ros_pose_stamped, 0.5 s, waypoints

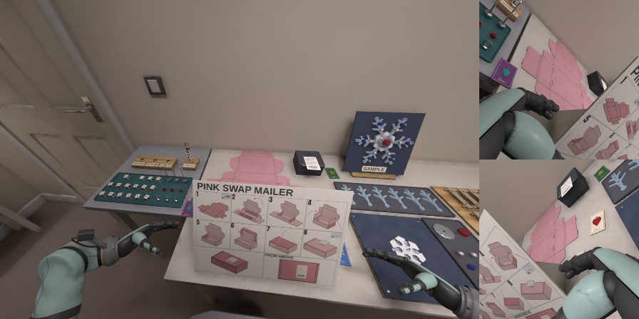R 287 -305 159, 0 100 0, 88 0 -48, 81, tips 13 -10 103, 18 89 104, 3 90 105. L 310 224 160, 0 -100 0, -87 0 49, 81, tips 13 11 103, 18 -89 104, 3 -90 106. Base. Camera 144 9 596, 75 8 -66, 10 -99 -1
right_pose: {position: {x: 0.2870, y: -0.3047, z: 0.1589}, orientation: {x: -0.608, y: -0.361, z: -0.359, w: 0.610}}
right_gripper: {position: 0.0806}
right_thumb: {thumb_x: 0.0127, thumb_y: -0.0104, thumb_z: 0.1033}
right_index: {index_x: 0.0178, index_y: 0.0890, index_z: 0.1043}
right_middle: {middle_x: 0.0034, middle_y: 0.0897, middle_z: 0.1053}
left_pose: {position: {x: 0.3104, y: 0.2237, z: 0.1601}, orientation: {x: 0.608, y: -0.359, z: 0.358, w: 0.611}}
left_gripper: {position: 0.0806}
left_thumb: {thumb_x: 0.0127, thumb_y: 0.0108, thumb_z: 0.1031}
left_index: {index_x: 0.0181, index_y: -0.0894, index_z: 0.1040}
left_middle: {middle_x: 0.0031, middle_y: -0.0898, middle_z: 0.1056}
base: {forward: 0.0000, left: 0.0000, turn_left: 0.000}

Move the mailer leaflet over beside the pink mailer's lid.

right_pose: {position: {x: 0.3330, y: -0.2831, z: 0.1594}, orientation: {x: -0.608, y: -0.361, z: -0.359, w: 0.609}}
right_gripper: {position: 0.0674}
right_thumb: {thumb_x: 0.0127, thumb_y: 0.0004, thumb_z: 0.1044}
right_index: {index_x: 0.0178, index_y: 0.0775, index_z: 0.1054}
right_middle: {middle_x: 0.0034, middle_y: 0.0778, middle_z: 0.1053}
left_pose: {position: {x: 0.3452, y: 0.2000, z: 0.1592}, orientation: {x: 0.608, y: -0.359, z: 0.358, w: 0.610}}
left_gripper: {position: 0.0606}
left_thumb: {thumb_x: 0.0127, thumb_y: -0.0055, thumb_z: 0.1043}
left_index: {index_x: 0.0181, index_y: -0.0735, index_z: 0.1052}
left_middle: {middle_x: 0.0031, middle_y: -0.0784, middle_z: 0.1051}
base: {forward: 0.0001, left: -0.0001, turn_left: 0.000}
